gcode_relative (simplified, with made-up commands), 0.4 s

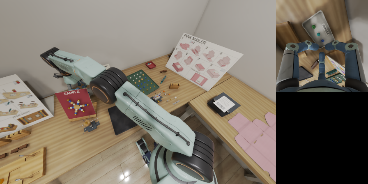R 586 347 89, 8 0 -100, 52 -85 4, 20, tips 0 -18 132, 15 9 132, -16 9 132. Base. Head -28 55. Camera 44 176 605, 51 -27 -82, -47 -88 0

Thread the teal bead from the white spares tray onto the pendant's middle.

G91 G1 X-1.0 Y11.6 Z-46.8 A1.2 B1.0 C-0.8 S19.7
